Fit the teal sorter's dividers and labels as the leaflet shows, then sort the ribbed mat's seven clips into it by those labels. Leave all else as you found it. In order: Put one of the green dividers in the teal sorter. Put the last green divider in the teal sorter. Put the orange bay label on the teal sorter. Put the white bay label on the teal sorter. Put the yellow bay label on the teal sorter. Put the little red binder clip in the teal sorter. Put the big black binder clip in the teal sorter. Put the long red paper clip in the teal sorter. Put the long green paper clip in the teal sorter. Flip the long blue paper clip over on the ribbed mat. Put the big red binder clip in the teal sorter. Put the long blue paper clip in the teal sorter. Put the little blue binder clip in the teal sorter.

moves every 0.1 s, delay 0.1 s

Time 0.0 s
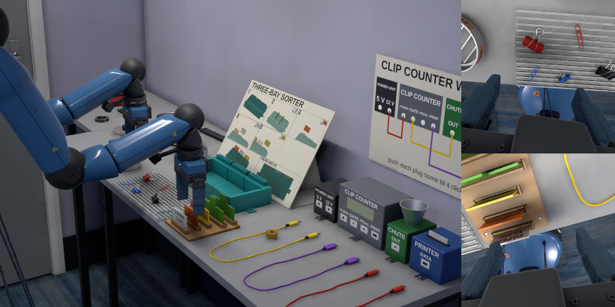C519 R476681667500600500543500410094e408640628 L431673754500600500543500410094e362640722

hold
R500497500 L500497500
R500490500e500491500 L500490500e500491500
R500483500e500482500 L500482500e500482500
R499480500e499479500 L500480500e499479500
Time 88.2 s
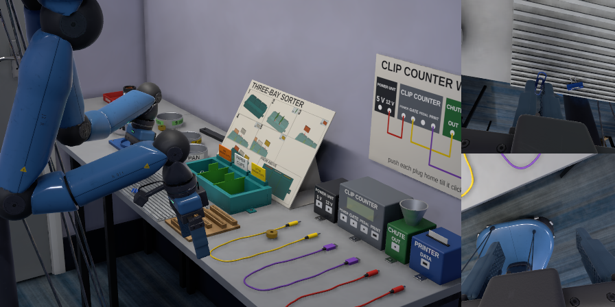C519 R482672596520598507536500407094e396632573 L432689752478597486554500416010e399637695

L555488488502501496500
L558487488503500495500
L558487488503500495500
L558488487502500496500
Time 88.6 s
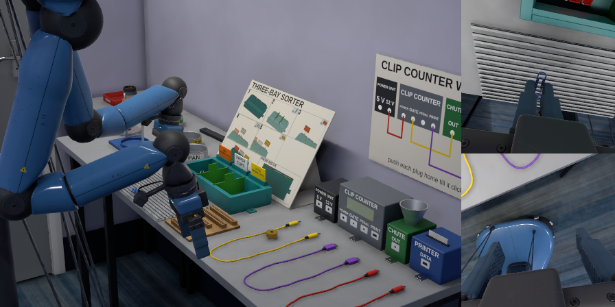C519 R483672597519598507536500407094e396632573 L456684747484598491553501415010e409635698

L558490488501500497500
L558493489499500499500
L554496489499500501500
L540504492499500501500
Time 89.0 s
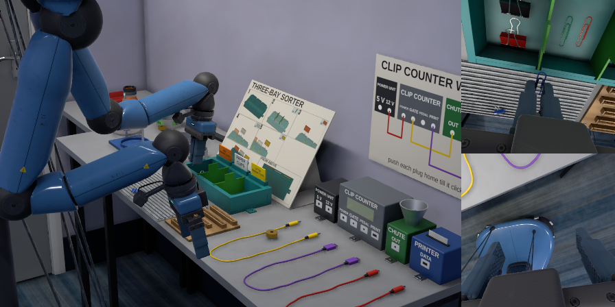C519 R483672596520598507536500407094e396632573 L482680742486599492553500415010e425629704

L525514495
L511529498
L502539500
L499536500
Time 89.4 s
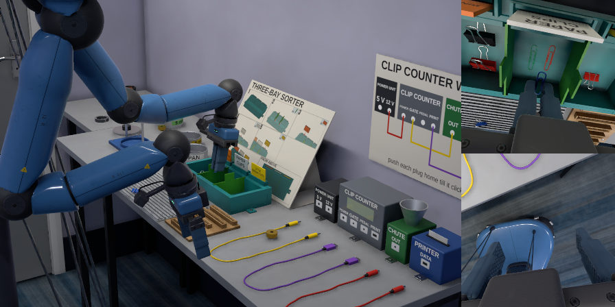C519 R483672596519598507536500407094e396632573 L491690740485598491553500415010e431625706

L499526500500500500507
L500514500
hold
hold
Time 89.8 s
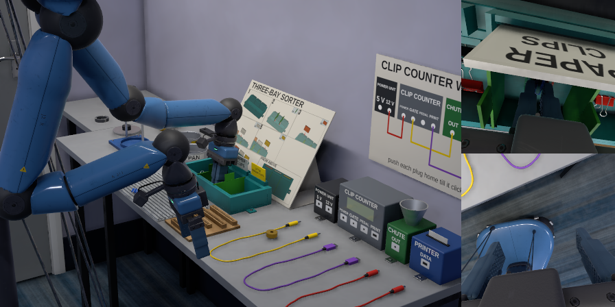C519 R483672597520598507536500407094e396632573 L491699740485598491553500415010e432624706

hold
hold
hold
hold
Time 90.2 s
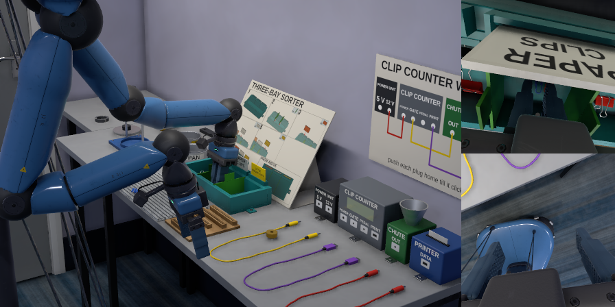C519 R483672596520598507536500407094e396632573 L491699740485598491553500415017e432624706

L500488500
L500474500
L500465500
L498463500
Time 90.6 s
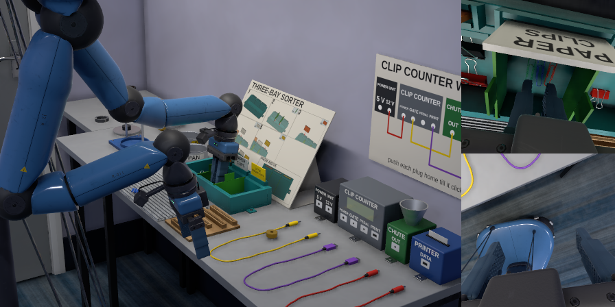C519 R483672597519598507536500407094e396632573 L491692740485598491553500415017e431625705

L492470499501497499500
L484482499501494499525
L468494499502491499500
L454503498503489498500
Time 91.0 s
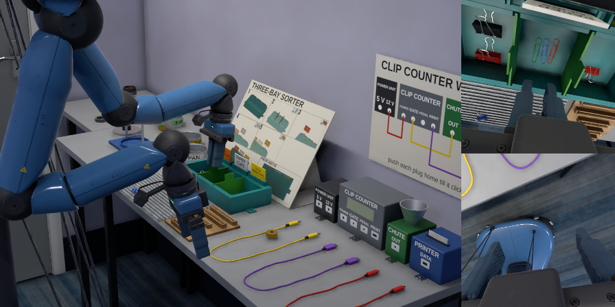C519 R483672596519598507536500407094e396632573 L486680739487599492558501419017e423630702

L447508497503487497500
L445509497503486497500
L445509497503487497500
L445509498503487498500
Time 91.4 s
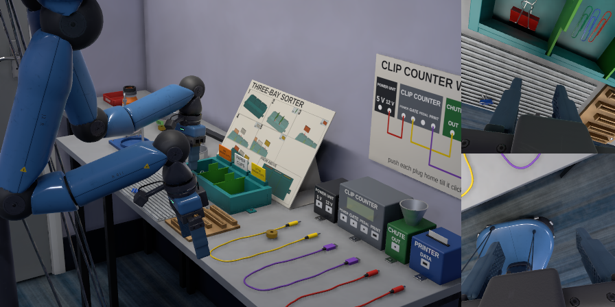C519 R483672596520598507536500407094e396632573 L463684738494600495573501432042e401637691

L445509498503487498500
L448509497503487497500
L455508497503489498500
L465506498502492499500
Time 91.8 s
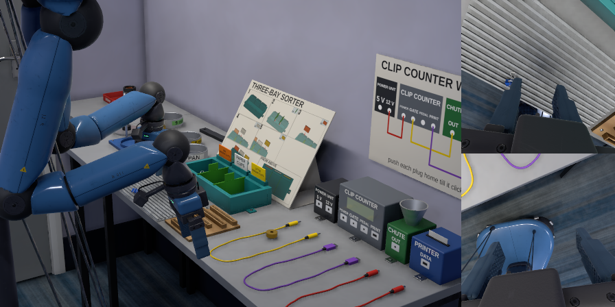C519 R483672596519598507536500407094e396632573 L439688737499600498585500448042e386638677

L480503500501495500500
hold
hold
hold
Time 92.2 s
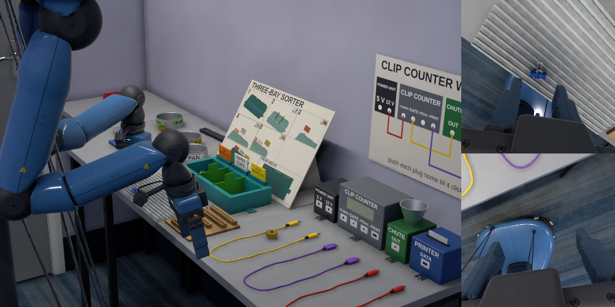C519 R483672596520598507536500407094e396632573 L432689737500600500588500453042e384638674

hold
hold
L499515499
L499529499501499500500
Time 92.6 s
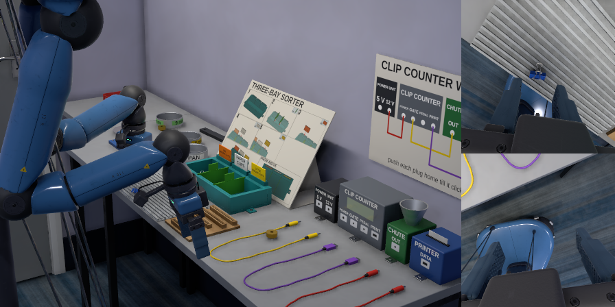C519 R483672596520598507536500407094e396632573 L432689737500600500588500453042e384638674

L500528500
L500521500500499500500
L500511500
L500503500
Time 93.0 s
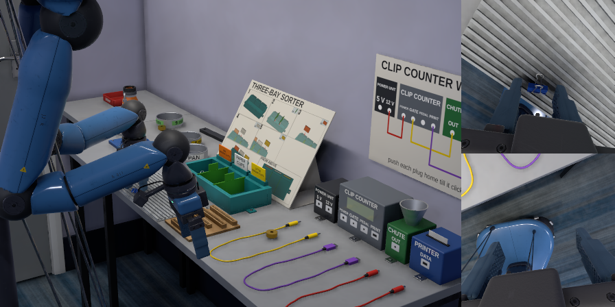C519 R483672596520598507536500407094e396632573 L432701737499600500589500454042e383638673

hold
L500499500500500499460
L500500500500500500460
L500500500500500500460
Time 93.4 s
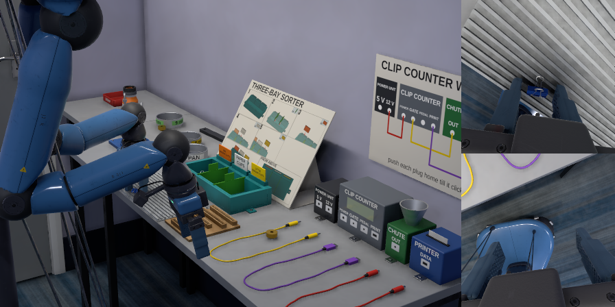C519 R483672596520598507536500407094e396632573 L432701737500600500589500454042e383638673

hold
L499500500500500500466
hold
hold
hold
